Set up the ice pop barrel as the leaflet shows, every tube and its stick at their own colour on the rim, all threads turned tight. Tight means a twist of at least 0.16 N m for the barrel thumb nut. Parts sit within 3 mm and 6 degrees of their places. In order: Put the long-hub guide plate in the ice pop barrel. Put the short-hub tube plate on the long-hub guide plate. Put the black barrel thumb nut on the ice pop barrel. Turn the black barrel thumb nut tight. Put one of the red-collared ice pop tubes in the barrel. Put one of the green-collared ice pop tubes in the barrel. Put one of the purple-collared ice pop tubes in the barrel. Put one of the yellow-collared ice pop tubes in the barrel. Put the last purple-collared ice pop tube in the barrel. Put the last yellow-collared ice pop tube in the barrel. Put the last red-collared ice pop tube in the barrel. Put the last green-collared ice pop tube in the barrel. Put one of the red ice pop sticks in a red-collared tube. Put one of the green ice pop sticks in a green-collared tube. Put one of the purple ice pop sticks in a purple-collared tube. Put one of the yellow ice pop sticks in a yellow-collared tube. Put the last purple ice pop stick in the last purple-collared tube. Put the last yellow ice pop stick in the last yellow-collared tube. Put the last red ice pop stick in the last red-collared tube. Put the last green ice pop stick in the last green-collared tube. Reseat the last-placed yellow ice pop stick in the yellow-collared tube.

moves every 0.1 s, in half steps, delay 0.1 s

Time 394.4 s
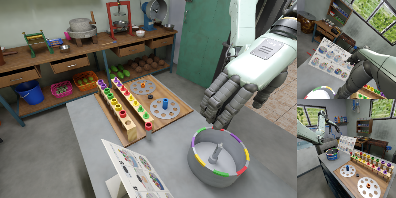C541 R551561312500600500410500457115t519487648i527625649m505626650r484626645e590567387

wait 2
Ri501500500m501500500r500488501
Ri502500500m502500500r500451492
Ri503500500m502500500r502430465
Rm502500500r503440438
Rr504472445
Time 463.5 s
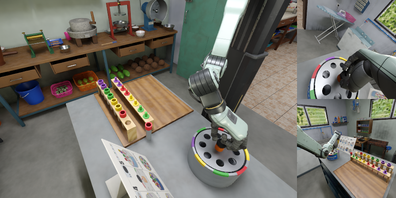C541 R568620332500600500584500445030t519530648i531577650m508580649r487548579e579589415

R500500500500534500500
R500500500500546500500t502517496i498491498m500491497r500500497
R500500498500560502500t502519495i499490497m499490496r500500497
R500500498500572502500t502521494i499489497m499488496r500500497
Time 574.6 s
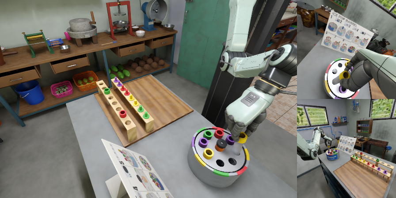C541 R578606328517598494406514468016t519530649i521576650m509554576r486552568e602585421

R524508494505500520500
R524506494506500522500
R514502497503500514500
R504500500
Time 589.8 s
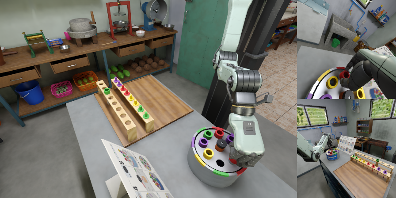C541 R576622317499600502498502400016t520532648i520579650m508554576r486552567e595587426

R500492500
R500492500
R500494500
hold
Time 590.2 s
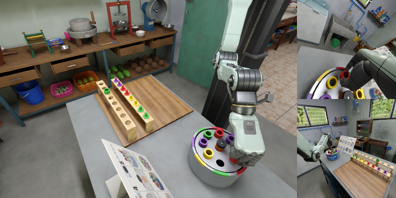C541 R576621317499600502498502400016t520532648i520579650m508554576r486552567e595587426

hold
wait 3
R500500500500500502500
R502504500
R502508502498500502500
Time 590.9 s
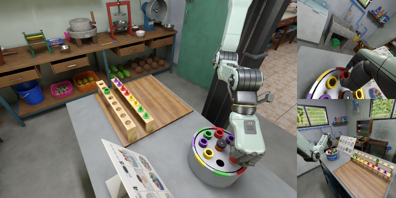C541 R576621317498600502497502400016t520532648i520579650m508554576r486552567e595587426

R500510502
hold
hold
R500498500
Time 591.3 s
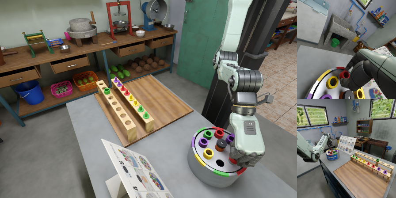C541 R576622317497600501497501400016t520532648i520579650m508554576r486552567e596587427

R500490500
hold
hold
hold
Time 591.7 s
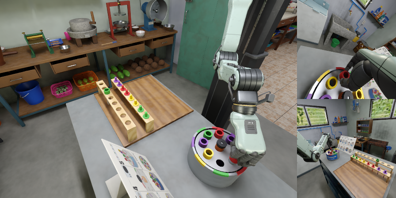C541 R576621317497600501497501400016t520532648i520579650m508554576r486552567e596587427

hold
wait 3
R500502500
R500508500
R498512502
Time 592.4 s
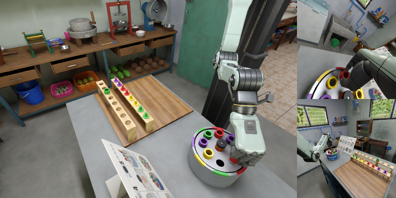C541 R576621317497600501497501400016t520532648i520579650m508554576r486552567e596587427

hold
R500504502
hold
hold
R500492500t502509498
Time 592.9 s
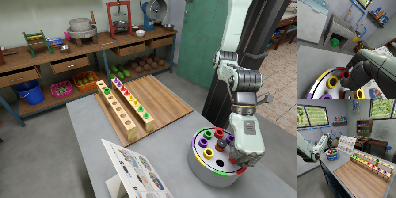C541 R576622317497600501497501400016t520532648i520579650m508554576r486552567e596587427

R500476500
R500462500
R500458500
R500462500
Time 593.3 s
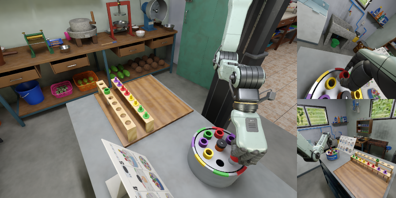C541 R576618317497600501497501400016t521532648i520579650m508554576r486552567e596587426

R500468500
R500482500
R500494500
hold
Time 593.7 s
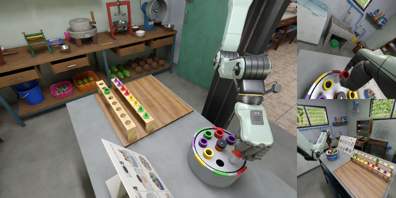C541 R576611317497600501497501400016t521532648i520579650m508554576r486552567e595586424

hold
hold
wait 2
R500528500
R500554500502500502500
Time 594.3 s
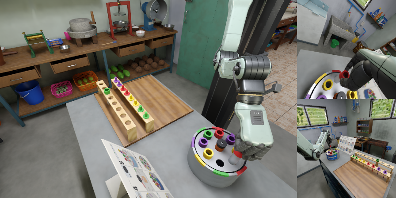C541 R576611317497600501497501400016t521532648i520579650m508554576r486552567e595586424

R500552502
R500534502
R498522500
R498512500
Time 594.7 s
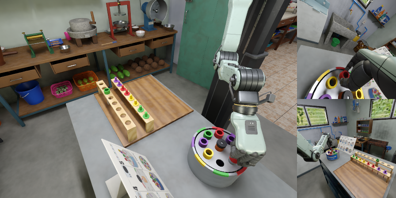C541 R576622317496600503497503400016t521532648i520579650m508554576r486552567e596587426

R500506502t499509498
hold
hold
hold
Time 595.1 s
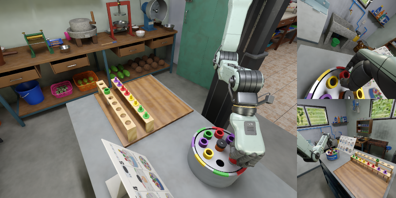C541 R576622317496600502497502400015t520532648i520579650m508554576r486552567e596587426

R500498500
R500492500
R500492500
hold
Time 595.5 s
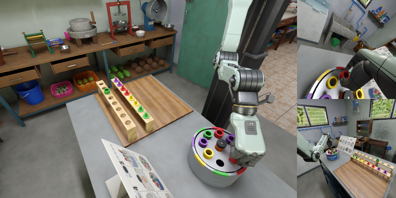C541 R576621317496600502497502400015t520532648i520579650m508554576r486552567e596587426

hold
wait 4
R500500502498500502500
R502502502
R502508502498500502500
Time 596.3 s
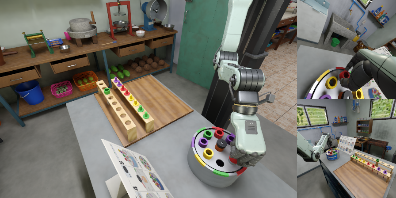C541 R576621317496600502497502400015t520532648i520579650m508554576r486552567e596587427

R500510502
R500508500
hold
hold
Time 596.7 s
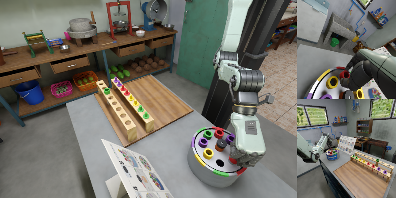C541 R576622317495600501497501400015t520532648i520579650m508554576r486552567e596588427

R500496502
R500490502
hold
R500496500
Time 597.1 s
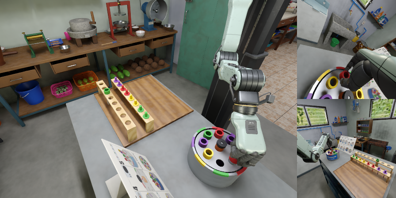C541 R576621318495600501497501400015t520532648i520579650m508554576r486552567e596588427

hold
hold
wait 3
R500502500502500500500
R500504500t501509498
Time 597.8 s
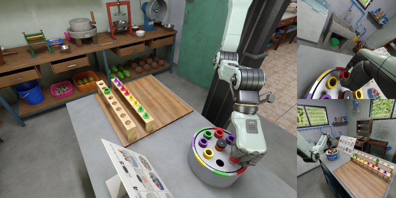C541 R576621317495600501497501400015t520532648i520579650m508554576r486552567e596587427

R500508498502500500500
R500510500
R500506500
hold
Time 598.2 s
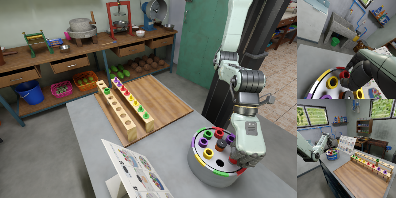C541 R576622317495600502497502400015t520532648i520579650m508554576r486552567e596587426

hold
R500492500
R500476500
R500462500
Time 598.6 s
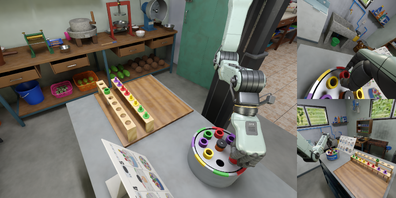C541 R576622317495600502497502400015t520532648i520579650m508554576r486552567e596587426

R500458500
R500462500
R500468500
R500482498
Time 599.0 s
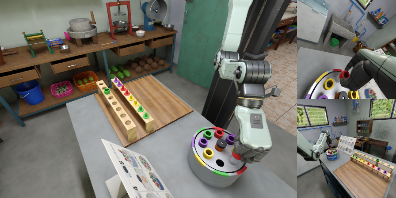C541 R576613317495600502497502400015t520532648i520579650m508554576r486552567e596586424

R500494498
hold
hold
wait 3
R498528504496500496500
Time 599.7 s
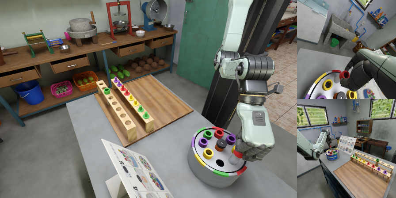C541 R576611317495600502497502400015t520532648i520579650m508554576r486552567e595586423

R496552506494500494500
R496550506
R500532502
R500522500498500500500
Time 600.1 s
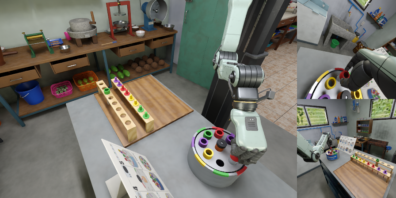C541 R576619318497600500497500400015t520532648i520579650m508554576r486552567e596587427

R500516500
R500508502
hold
hold
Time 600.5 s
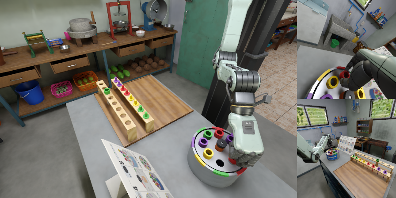C541 R576623318497600499497499400015t520532648i520579650m508554576r486552567e596588429

hold
R500510498
R500518498502500502500
R500512498
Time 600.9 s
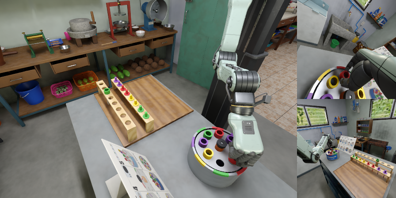C541 R576624318497600499497499400015t520532648i520579650m508554576r486552567e596588429

hold
hold
hold
R500500500500502500500t501504499i501495499
R500500500500504500500t500501500i500499500
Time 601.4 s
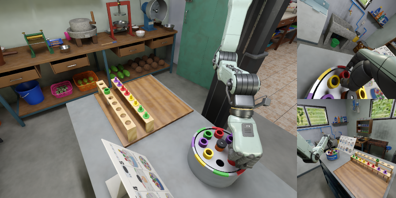C541 R576625317497600500497500400015t520532648i520579650m508554576r486552567e596588428

Rt500499500i500501500
hold
Rt500499500i500501500
Rt500499500i500501500
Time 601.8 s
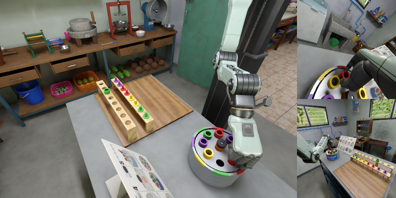C541 R576625317497600500496500400018t520530648i520581650m508554576r486552567e596588428

Rt500495500i499505500m500500501r500500501
Rt500492500i499509500m500499506r500498505
Rm500498509r500499506
R500490500i500505500m500498509r500499506
R502472500t500498500m499500507r500499506
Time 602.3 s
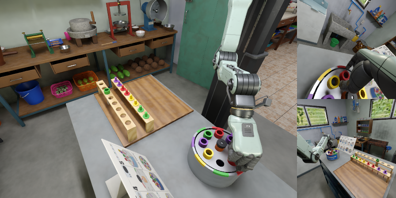C541 R576625317497600500496500400029t520523648i519589650m508552583r486550572e596588428

R491448509m499500505r500499505
R473428520500504500500r500498505
R451438538500508498500r500499503
R428468554500510498500
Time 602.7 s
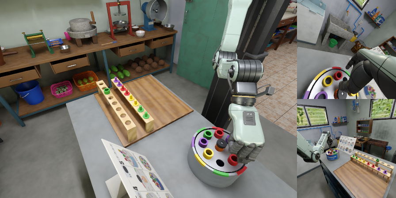C541 R572613320497600499494499400030t520522648i520591650m507552589r487549579e595587427

R415494565502512500500
R411504567502512500500
R411506565500512500500
R413506565500512500500
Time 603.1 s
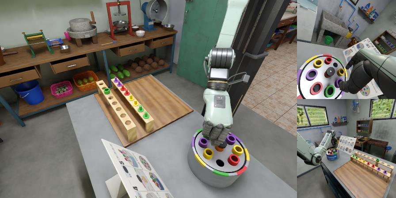C541 R554611335498600499485499401031t520522648i520591650m507552589r487548580e591589434

R413506565502514500500
R411506565502514500500
R411506565502512500500
R413506565502512500500
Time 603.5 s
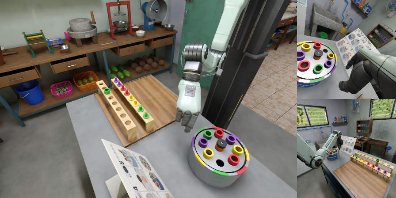C541 R534612349498600499475499403031t520522648i520591650m507552589r487548580e587591441

R413506565500512500500
R413506565500514500500
R413504565500514500500
R413504565502512502500
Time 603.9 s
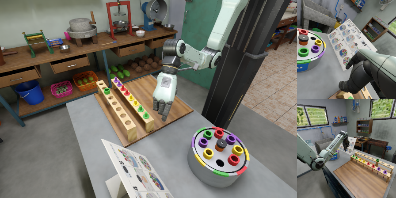C541 R515614364499600499466499406031t520522648i520591650m507552589r487548580e582591445

R412506563502512502500
R413506565502514500500
R413504565500514500500
R413504565500512500500
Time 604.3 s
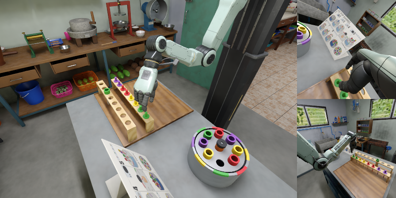C541 R495615379499600500456500410031t520522648i520591650m507552589r487548580e575589448

R413506565502512500500
R413506565500512502500
R412506563500514502500
R413504565502514502500
